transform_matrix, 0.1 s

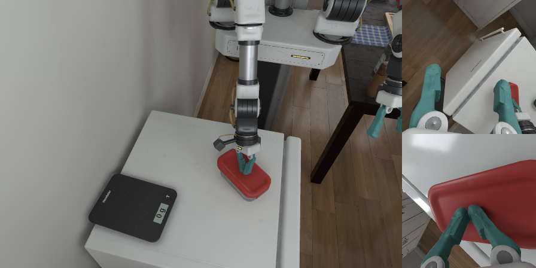R 524 -26 80, 42 14 -89, -58 -72 -39, 0. L 490 274 301, 40 9 -91, 47 -87 12, 72. Camera 1021 -50 798, -64 -14 -76, -23 97 1
right matrix: 0.697 -0.578 0.424 0.524 -0.682 -0.717 0.144 -0.026 0.221 -0.390 -0.894 0.080; gripper: 0.000
left matrix: 0.783 0.474 0.403 0.490 0.480 -0.872 0.092 0.274 0.395 0.121 -0.911 0.301; gripper: 0.072

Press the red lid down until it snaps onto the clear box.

right matrix: 0.696 -0.577 0.427 0.523 -0.682 -0.716 0.145 -0.027 0.222 -0.392 -0.893 0.071
left matrix: 0.784 0.474 0.402 0.490 0.480 -0.872 0.092 0.274 0.394 0.121 -0.911 0.302
